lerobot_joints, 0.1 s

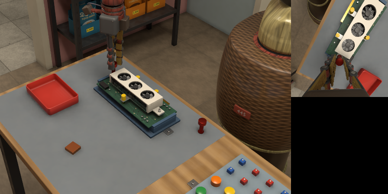R joints 45 14 37 95 0 34 -162, 407 -369 106, 1 0 -100, 89 46 1, 23. Torso joints 265. Camera 1139 458 885, -56 -52 -64, -70 71 3
{"j1.pos": 44.6, "j2.pos": 13.8, "j3.pos": 36.8, "j4.pos": 94.9, "j5.pos": 0.4, "j6.pos": 33.8, "j7.pos": -162.4, "grip.pos": 17, "t1.pos": 264.6}

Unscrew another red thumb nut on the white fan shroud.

{"j1.pos": 44.5, "j2.pos": 13.9, "j3.pos": 36.8, "j4.pos": 94.8, "j5.pos": -0.3, "j6.pos": 34.1, "j7.pos": -163.1, "grip.pos": 25, "t1.pos": 264.7}
